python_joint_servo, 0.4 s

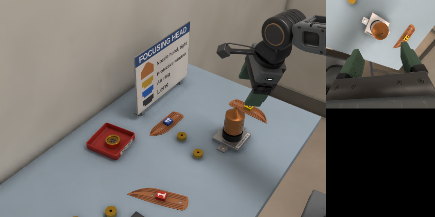R joints 16 -15 118 1 60 127, 393 -95 197, 28 -7 -96, 56 -80 22, 75. Torso joints 405. Camera 171 650 753, 41 -65 -64, -84 -54 0
arm.servo_j([0.282, -0.254, 2.062, 0.010, 1.043, 2.223])
arm.gripper.move(0.075)
torso.move(0.405)

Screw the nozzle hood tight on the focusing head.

finish()
